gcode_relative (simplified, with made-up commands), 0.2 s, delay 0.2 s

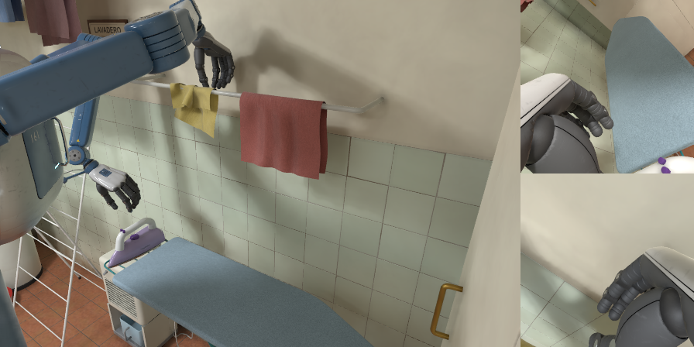R 614 486 1631, 1 0 -100, 71 70 0, 31, tips 21 40 176, 30 92 178, 6 93 178, -17 92 173, -39 95 155. L 210 538 1118, 25 12 -96, -81 57 -14, 70, tips 21 -21 177, 30 -112 178, 6 -112 178, -18 -113 172, -39 -116 155. Camera 529 -881 1842, 18 90 -39, 98 -20 0

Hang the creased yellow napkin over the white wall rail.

T1 G91 G1 X0.4 Y-1.0 Z5.6 A0.0 B0.0 C0.0 S30.3
T1 M100 (thumb) 0.0 1.4 -0.3
